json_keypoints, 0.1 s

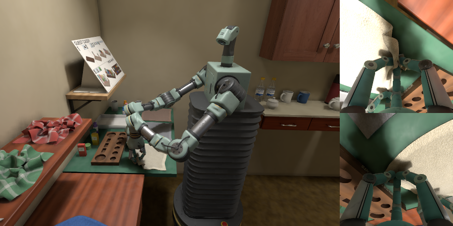R 551 82 822, 0 7 -100, -50 86 6, 0, tips 0 -11 145, 6 4 143, -4 4 142. L 510 208 821, 0 0 -100, 50 86 0, 7, tips 0 14 144, 9 -5 143, -9 -4 142. Base. Camera 350 1054 1511, -2 -90 -43, -100 0 4
{"right": {"points": [550.8, 73.7, 941.9, 556.0, 73.6, 821.6, 545.8, 91.2, 822.9], "thumb": [0.0, -11.2, 144.6], "index": [6.2, 3.7, 142.9], "middle": [-4.4, 4.4, 141.7]}, "left": {"points": [510.5, 208.3, 941.5, 517.3, 220.1, 821.5, 503.6, 196.6, 821.5], "thumb": [0.0, 14.3, 144.1], "index": [9.5, -5.1, 143.2], "middle": [-8.9, -4.0, 142.5]}, "base": [0.0, 0.0, 0.000]}

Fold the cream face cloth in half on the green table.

{"right": {"points": [551.0, 73.5, 941.7, 558.1, 70.1, 821.1, 544.1, 94.1, 822.8], "thumb": [0.0, 4.7, 135.5], "index": [-10.8, -6.3, 129.9], "middle": [10.6, -6.1, 130.7]}, "left": {"points": [511.2, 209.0, 939.6, 516.8, 218.8, 819.6, 505.5, 199.3, 819.7], "thumb": [0.0, -1.2, 136.1], "index": [-8.6, 5.0, 130.5], "middle": [9.1, 5.5, 130.5]}, "base": [0.0, 0.1, 0.000]}
